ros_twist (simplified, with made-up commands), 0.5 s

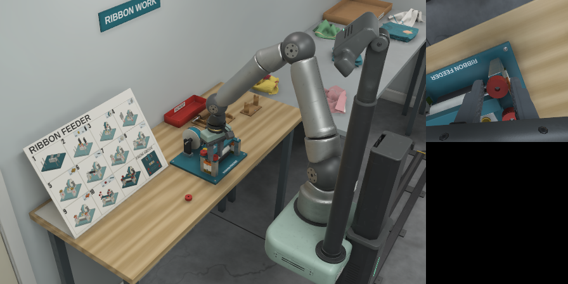R 473 -22 109, 1 0 -100, 29 96 1, 32. Base. Camera -327 1136 1174, 47 -67 -58, -81 -58 1

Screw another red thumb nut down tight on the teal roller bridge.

twist: {linear: {x: 0.000, y: 0.000, z: 0.000}, angular: {x: 0.00, y: 0.00, z: 0.27}}
gripper: {position: 0.017}
cmd_vel: {linear: {x: 0.000, y: 0.000}, angular: {z: 0.000}}
